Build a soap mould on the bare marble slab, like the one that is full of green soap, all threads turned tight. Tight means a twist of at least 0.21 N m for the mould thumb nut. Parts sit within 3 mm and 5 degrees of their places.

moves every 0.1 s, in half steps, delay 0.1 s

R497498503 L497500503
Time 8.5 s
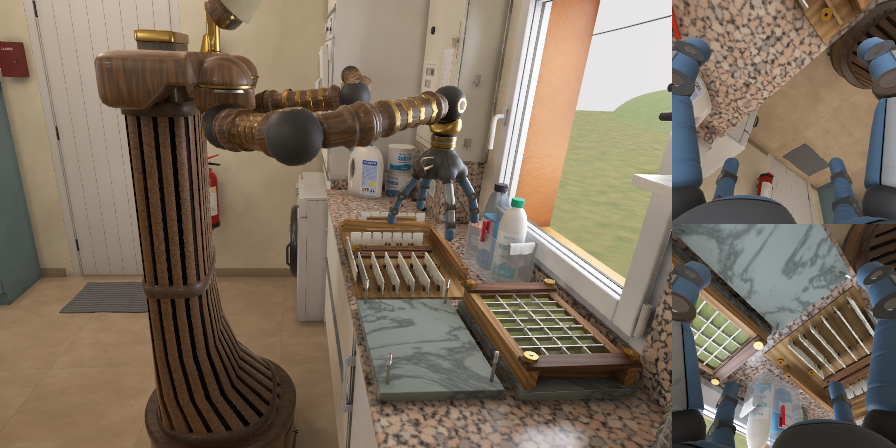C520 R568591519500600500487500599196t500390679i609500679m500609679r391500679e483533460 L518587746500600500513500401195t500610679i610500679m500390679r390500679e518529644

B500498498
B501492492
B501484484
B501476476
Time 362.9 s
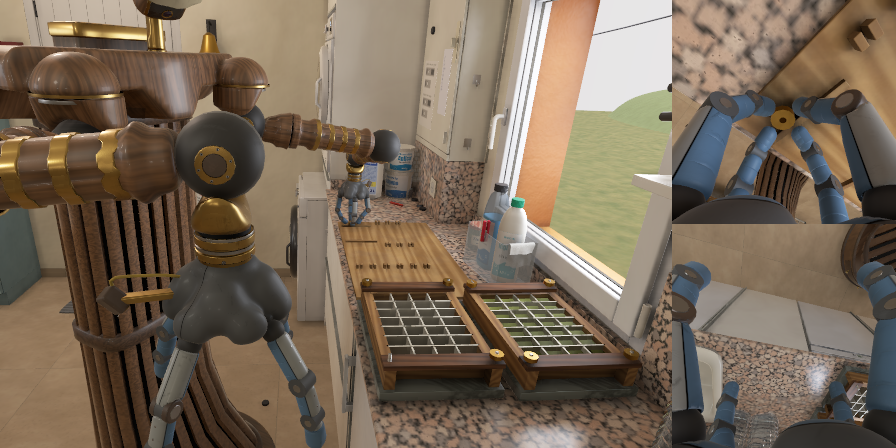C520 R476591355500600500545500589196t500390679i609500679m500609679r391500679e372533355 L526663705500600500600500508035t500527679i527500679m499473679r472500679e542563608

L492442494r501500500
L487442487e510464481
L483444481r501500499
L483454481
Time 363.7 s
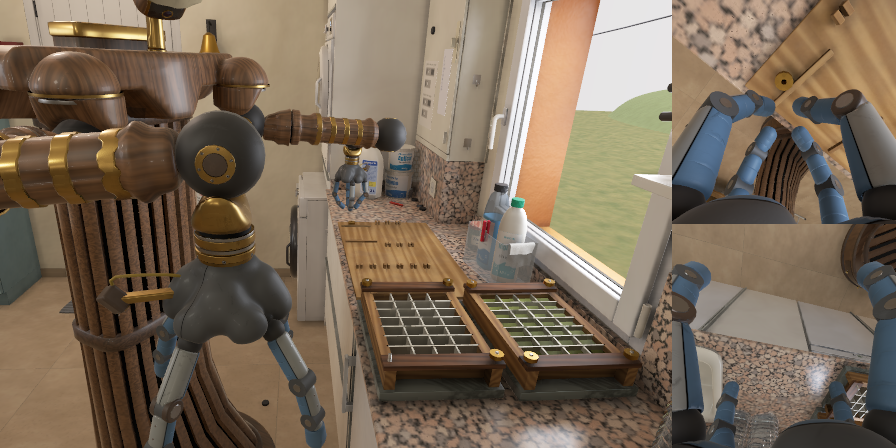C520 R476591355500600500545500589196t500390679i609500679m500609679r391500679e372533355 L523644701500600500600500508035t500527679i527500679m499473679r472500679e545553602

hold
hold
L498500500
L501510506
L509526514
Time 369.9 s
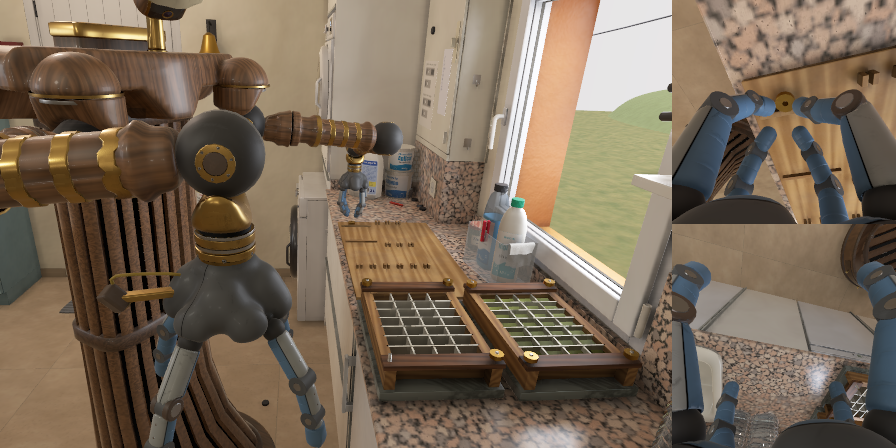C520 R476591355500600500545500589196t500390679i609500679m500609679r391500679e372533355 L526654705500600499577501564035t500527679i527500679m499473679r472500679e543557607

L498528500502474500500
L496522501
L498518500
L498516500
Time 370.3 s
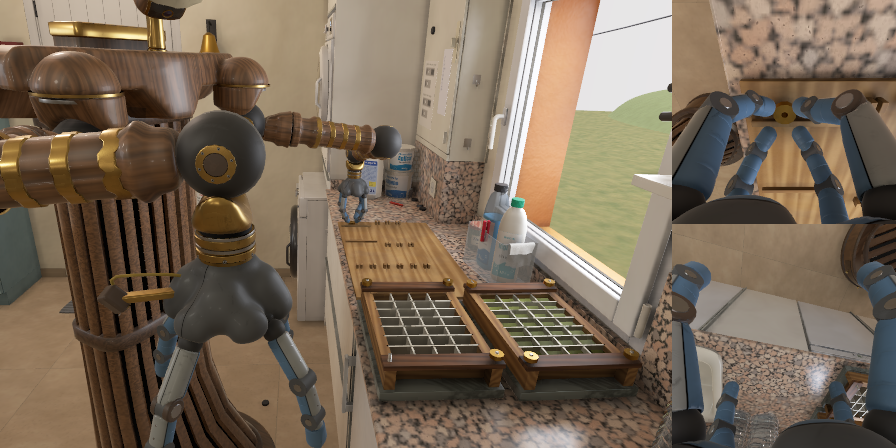C520 R476591355500600500545500589196t500390679i609500679m500609679r391500679e372533355 L526661706500600500565500576035t500527679i527500679m499473679r472500679e543560608

L497510507
L497504513
L495506515
L496508517
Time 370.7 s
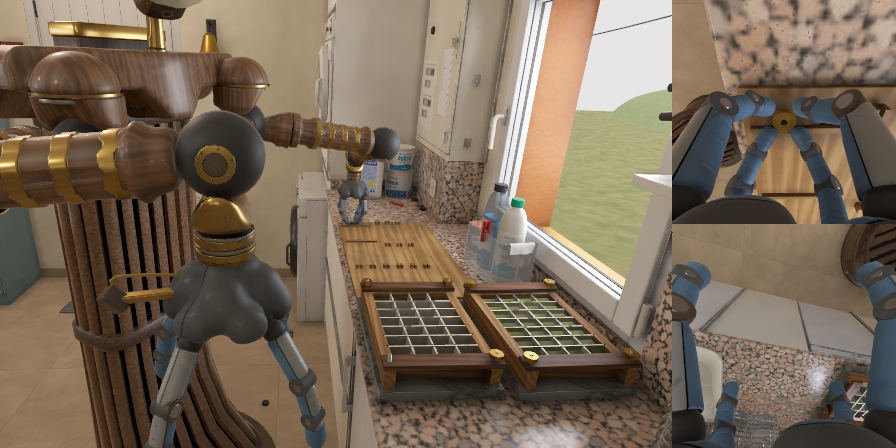C520 R476591355500600500545500589196t500390679i609500679m500609679r391500679e372533355 L526662707500600500565500576035t500527679i527500679m499473679r473499679e542562609

L497508521r499501500
L497506521m501500500
L499500513
L498498502
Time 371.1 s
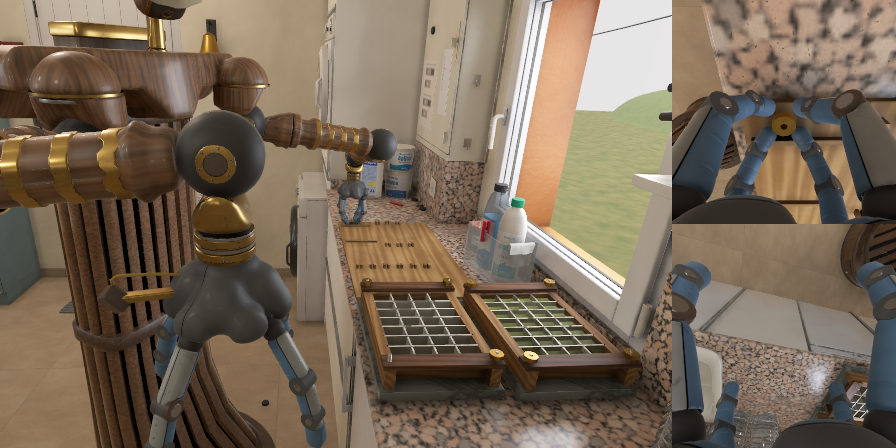C520 R476591356500600500545500589196t500390679i609500679m500609679r391500679e372533355 L526664711500600500566500576035t500527679i527500679m500472679r472500679e540563613

L497498495e503494495
L496500491
L498500492
hold
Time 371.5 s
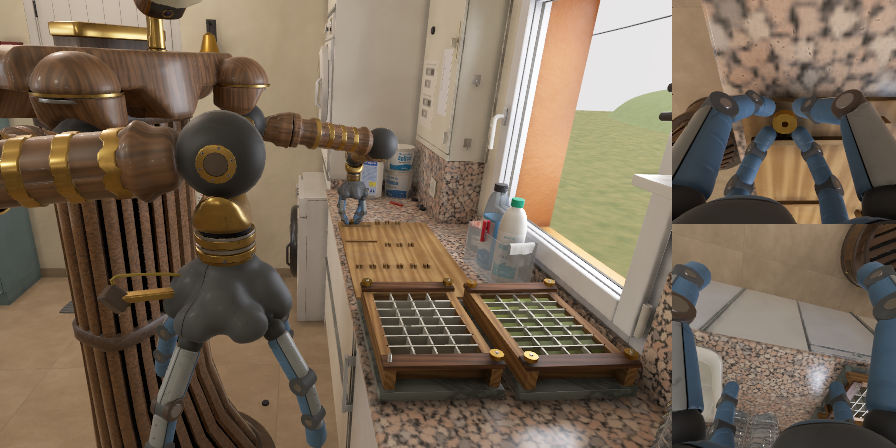C520 R476591355500600500545500589196t500390679i609500679m500609679r391500679e372533355 L526664710500600500565500576035t500527679i527500679m500472679r472500679e541563613

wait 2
Lt500495500i495500500m500505500r505500500
hold
Lt500495500r505500500
Lt500495500i495500500m500505500r505500500
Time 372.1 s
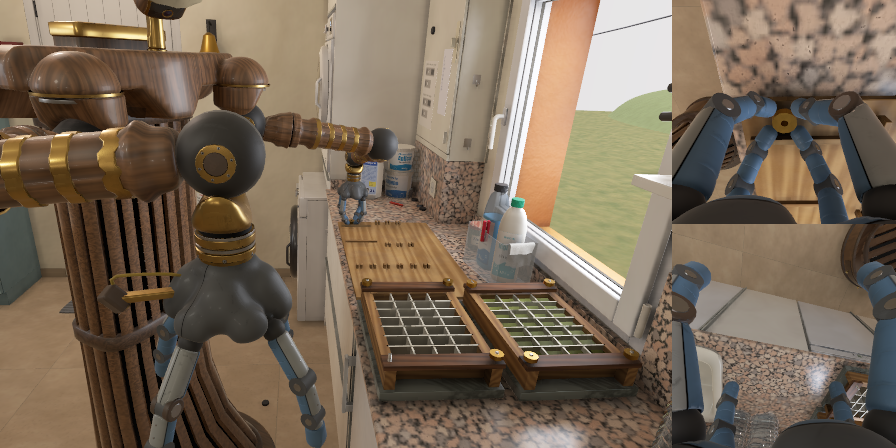C520 R476591355500600500545500589196t500390679i609500679m500609679r391500679e372533355 L526664710500600500566500576029t500524679i524500679m500475679r475500679e541563612

Lt500497500i495500500m500505500r505500500
Lt500499500i499500500m500501500r501500500
Lt500496497i495500496m500506496r506500496
Lt500492496i490500494m500510494r511500494
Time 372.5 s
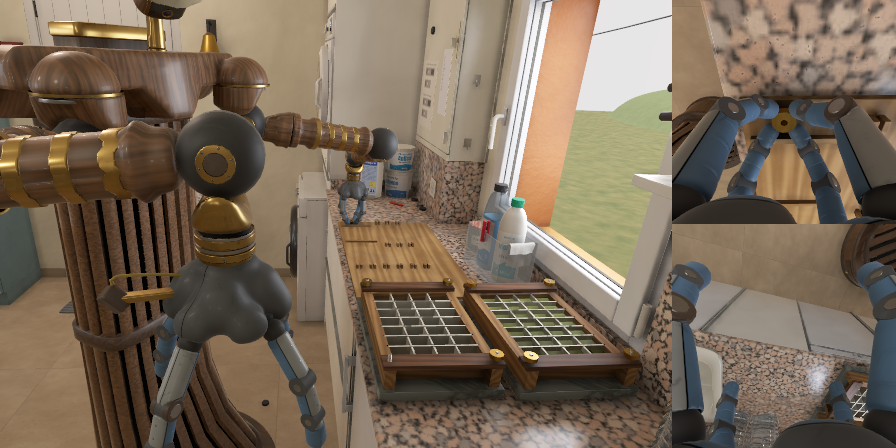C520 R476591355500600500545500589196t500390679i609500679m500609679r391500679e372533355 L526664710500600500566500576025t500522680i522500680m500477680r477500680e541563612

Lt500490494i486500492m500514492r514500492
Lt500491495m500513493r513500493
L498490498i488500494
L498474498
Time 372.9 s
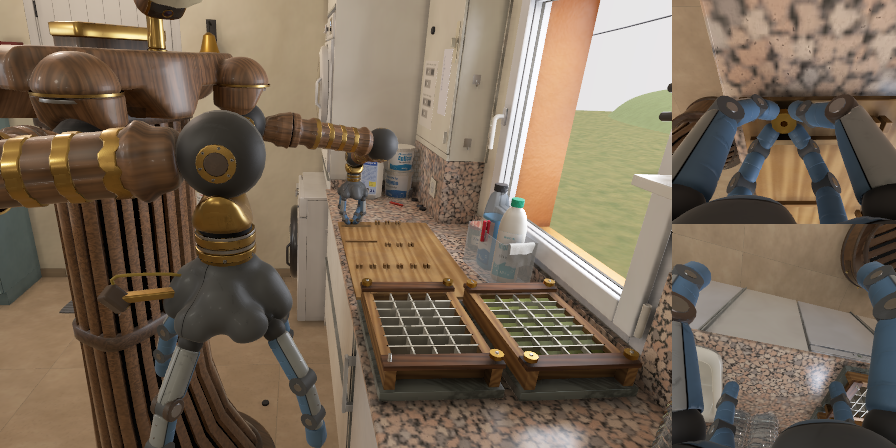C520 R476591355500600500545500589196t500390679i609500679m500609679r391500679e372533355 L526664710500600500566500576022t500521678i521500678m500479678r478500678e541563612

L499462476500504500500
L502460438500512500500e525470439
L505462406500520500500e531470409
L508466390498524500500e528476397
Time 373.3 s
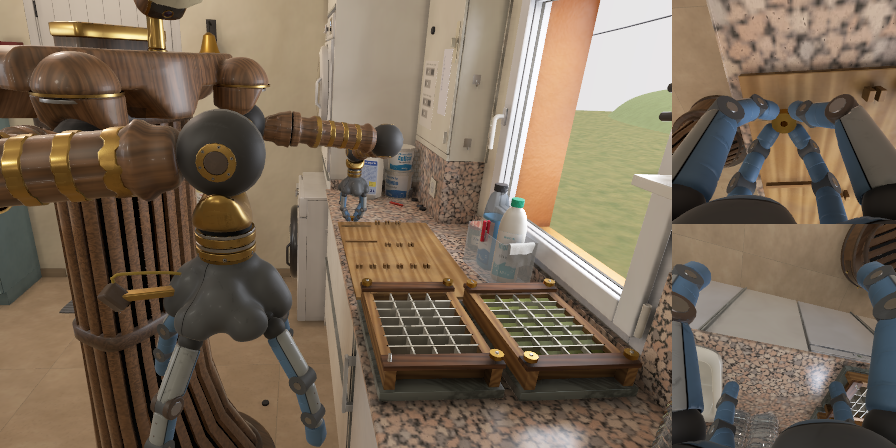C520 R476591356500600500545500589196t500390679i609500679m500609679r391500679e372533355 L527657701500600501570499571022t500521678i521500678m500479678r479500678e544559606

L506472384498526500500e523478386
L506478382498526500500e516482383
L506480382498526502500e510478381
L508482381498526502500
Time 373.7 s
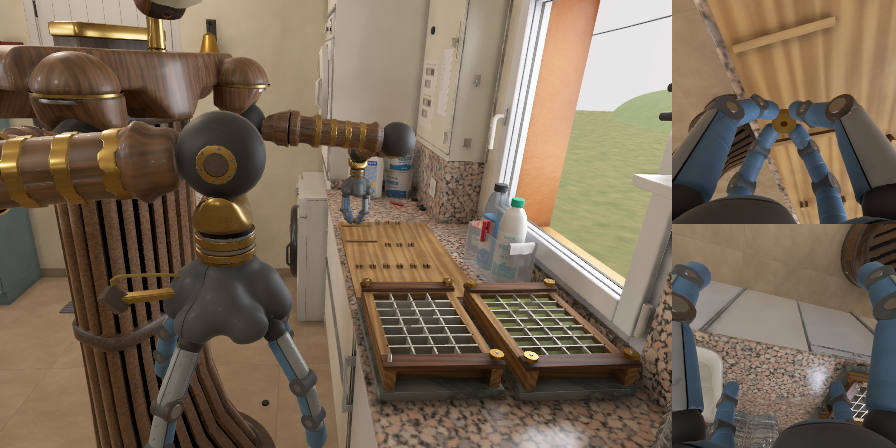C520 R476591355500600500545500589196t500390679i609500679m500609679r391500679e372533355 L528652676501600501582499557022t500521678i521500678m500479678r479500678e549553582

L508482381498526500500
L506484382498526500500e487480382
L508484381496526501500e481476381
L508484381498526500500e472476377
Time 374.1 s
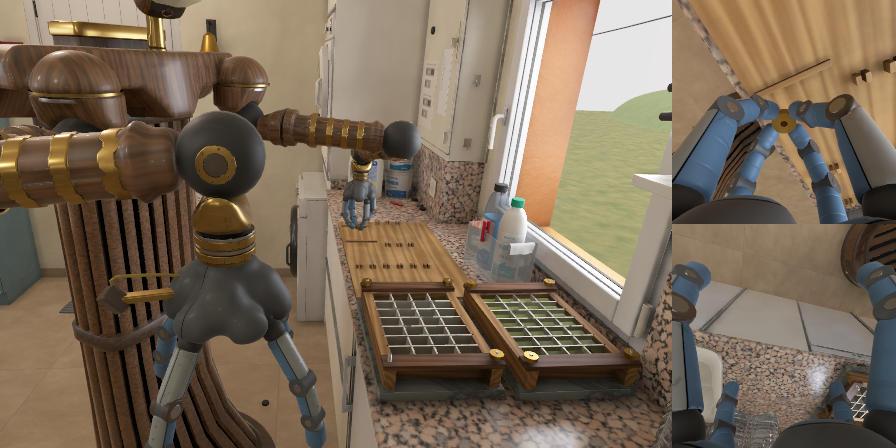C520 R476591355500600500545500589196t500390679i609500679m500609679r391500679e372533355 L530648650501600501592499539022t500521678i521500678m500479678r479500678e547549555

Re504504499 L506486384498526502500e463480375
Re504502499 L508484383498526502500e455478377
L508486383498528500500e446478379
L506486384498528500500e436480383
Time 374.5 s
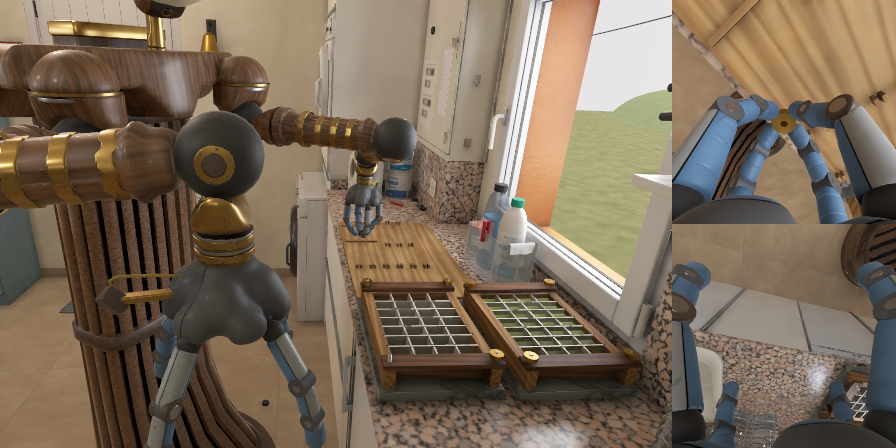C520 R476591355500600500545500589196t500390679i609500679m500609679r391500679e372533355 L532644624500600501598500520022t500521678i521500678m500479678r479500678e539544528

L506486384498528500500e430474389
L508484383498530500500
L509486385498532500500
L507490386498532500500
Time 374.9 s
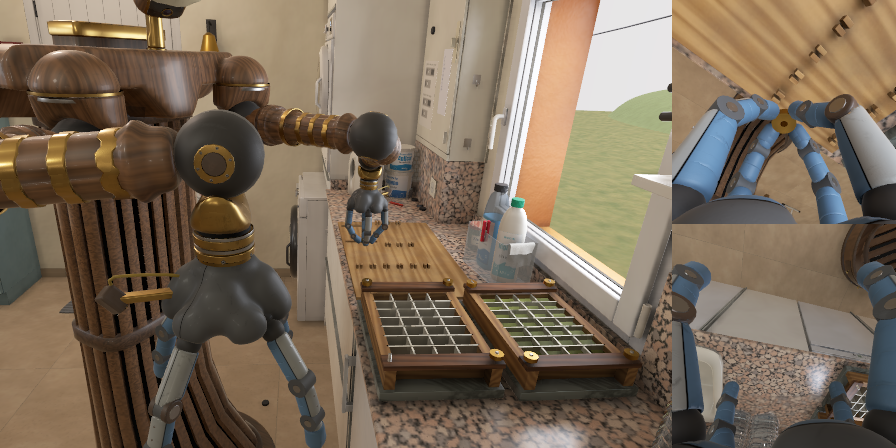C520 R476591355500600500545500589196t500390679i609500679m500609679r391500679e372533355 L533641597500600501600500498022t500521678i521500678m500479678r479500678e524538503

L505486386498536500500e402474414
L503486387498544500500e398472421
L503488387498538500500e396472429
L502492385498520500500e393474436
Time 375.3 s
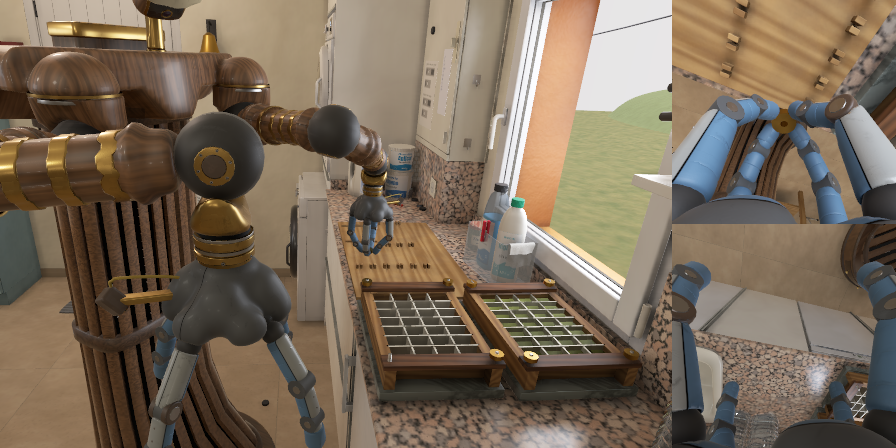C520 R476591355500600500545500589196t500390679i609500679m500609679r391500679e372533355 L534638572500600501595500469022t500521678i521500678m500479678r479500678e502533483

L502494383e393476446
L500492385e395476454
L500492385498500500500e399478462
L502492385e410480473
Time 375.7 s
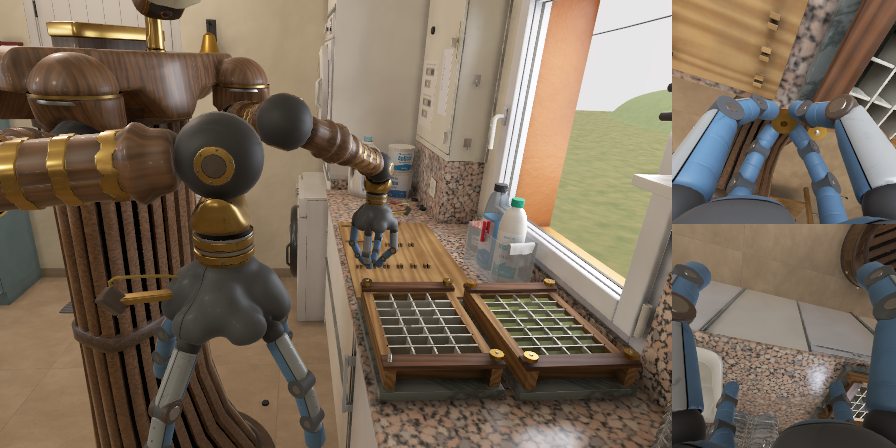C520 R476591355500600500545500589196t500390679i609500679m500609679r391500679e372533355 L534637545500600500593500464022t500521678i521500678m500479678r479500678e478528471

L502494385e413482477
L500492385e418486482
L500492383e425490486
L502492385e434494490
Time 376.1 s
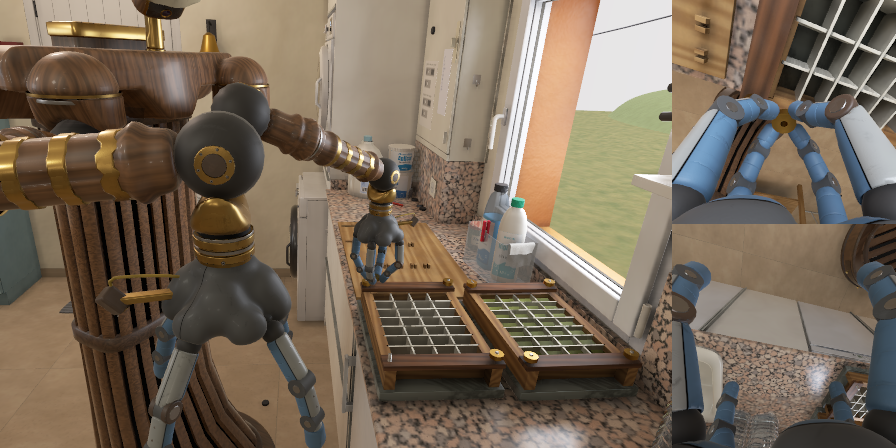C520 R476591355500600500545500589196t500390679i609500679m500609679r391500679e372533355 L534635519500600500593500464022t500521678i521500678m500479678r479500678e458524465

L502492385e445498494
L502492385e452500495
L500494385e458504495
L500494385e464510496
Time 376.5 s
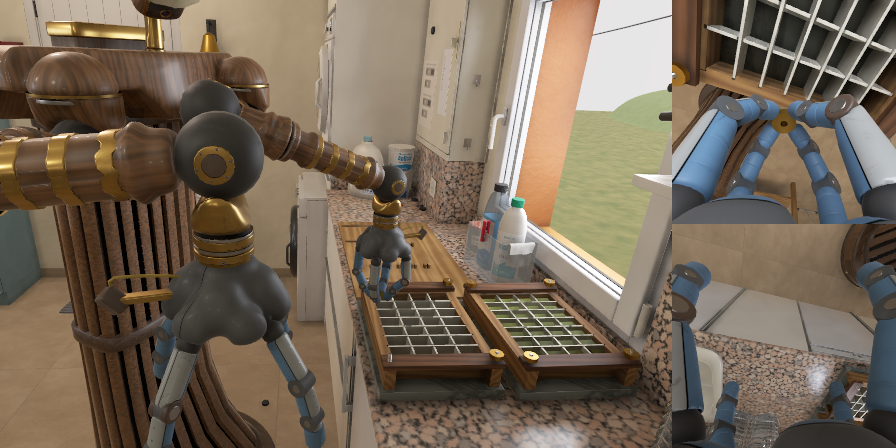C520 R476591355500600500545500589196t500390679i609500679m500609679r391500679e372533355 L535634493500600500593500464022t500521678i521500678m500479678r479500678e445523464

L500494383e475510498
L500494383e483512498
L501496387e489518496
L502498391e499522496
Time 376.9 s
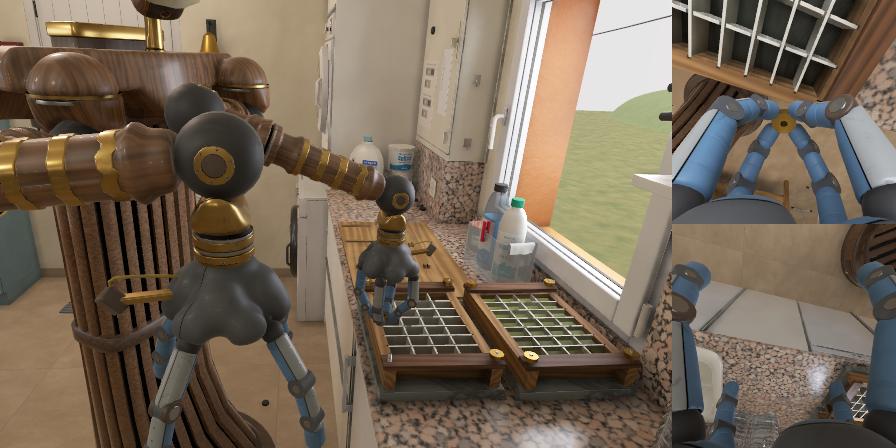C520 R476591355500600500545500589196t500390679i609500679m500609679r391500679e372533355 L535633467500600501593500464022t500521678i521500678m500479678r479500678e438525463

L499504408e505520497
L498512439
L500510471
L500504492
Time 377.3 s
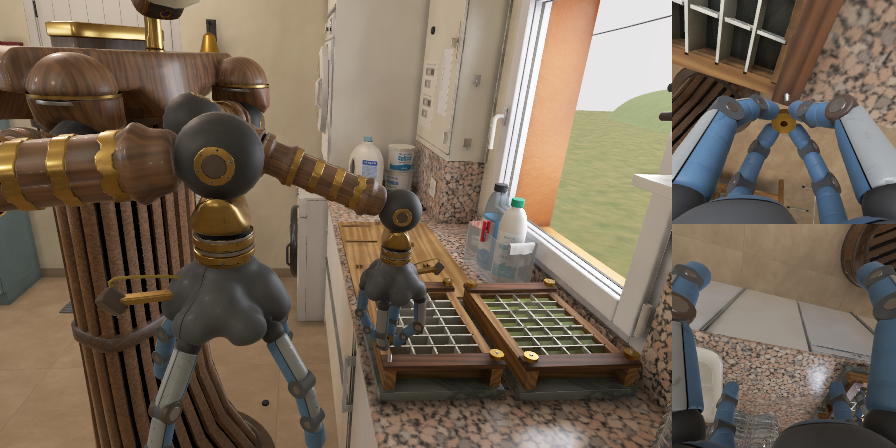C520 R476591355500600500545500589196t500390679i609500679m500609679r391500679e372533355 L535635449500600501593500464022t500521678i521500678m500479678r479500678e437529463

hold
hold
hold
hold
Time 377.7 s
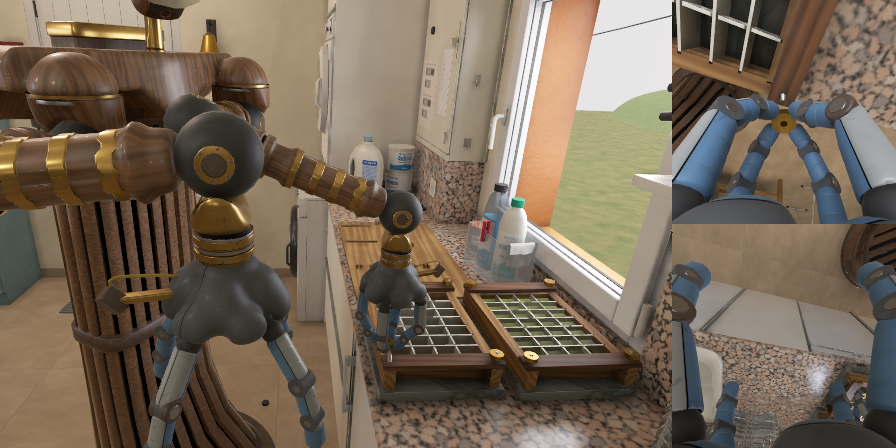C520 R476591355500600500545500589196t500390679i609500679m500609679r391500679e372533355 L535635448500600500593500464022t500521678i521500678m500479678r479500678e437530463

L499498504
L499496506
Li488501494m499512494r513501494
hold
hold
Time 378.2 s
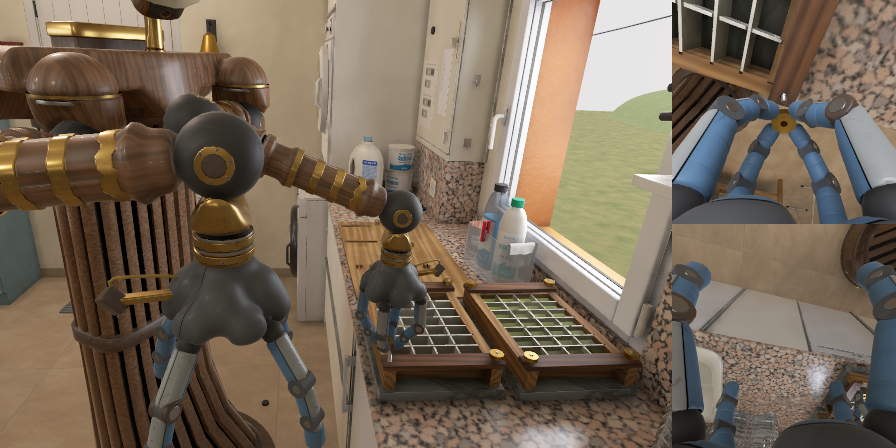C520 R476591355500600500545500589196t500390679i609500679m500609679r391500679e372533355 L535635448500600500593500464022t500521678i521500678m500479678r478500678e437529463

L506502507
L512506509
L510510508
L506514507
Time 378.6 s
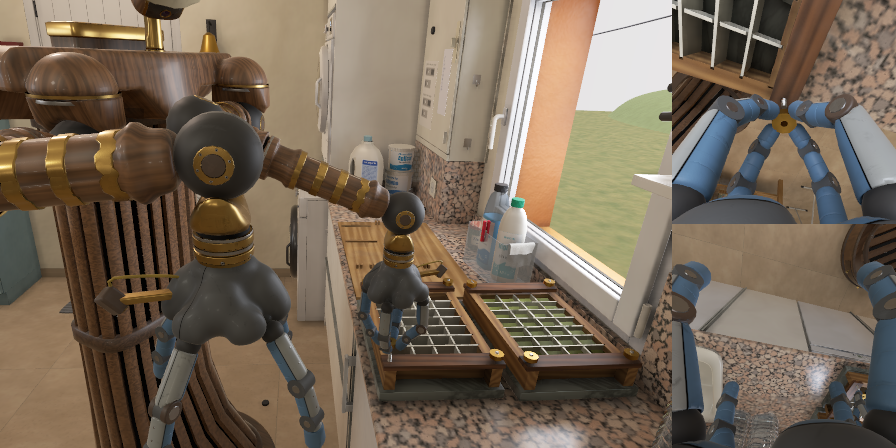C520 R476591355500600500545500589196t500390679i609500679m500609679r391500679e372533355 L537636449500600500593500464023t500521678i521500678m500479678r478500679e439530462

L501514506
L499514504
L498512502
L498508502e510504500
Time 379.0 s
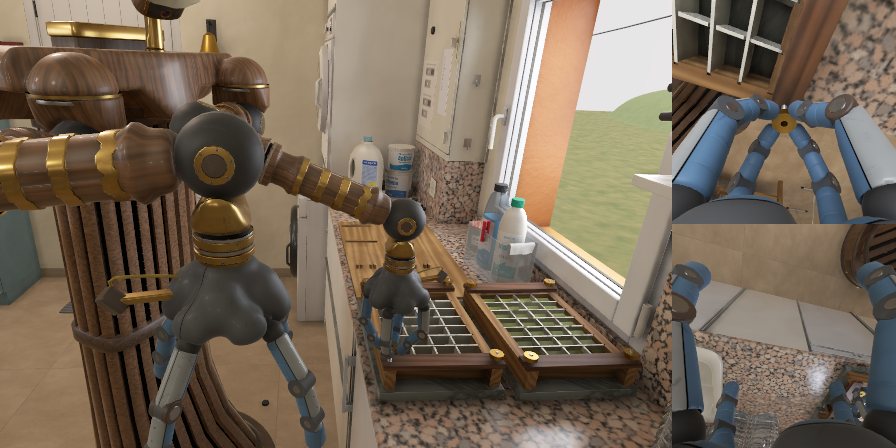C520 R476591355500600500545500589196t500390679i609500679m500609679r391500679e372533355 L537640450500600500593500464023t500521678i521500678m500479678r478500679e440532462

L498506502
L499506504
L499504504
hold
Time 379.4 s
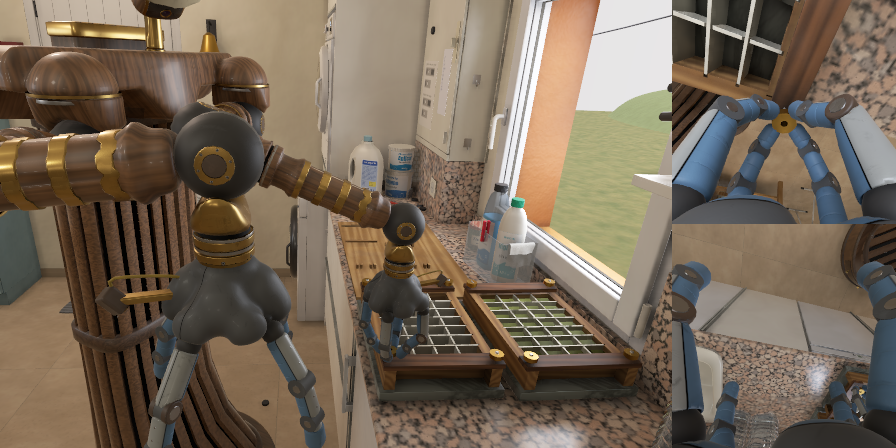C520 R476591355500600500545500589196t500390679i609500679m500609679r391500679e372533355 L537642450500600500593500464023t500521678i521500678m500479678r478500679e440533462

hold
L498502502t500491495m500513493r514500492
L500508500500502500500
L500510500500506500500t500490495i487501494m500514493r515500492
L498508502500516500500
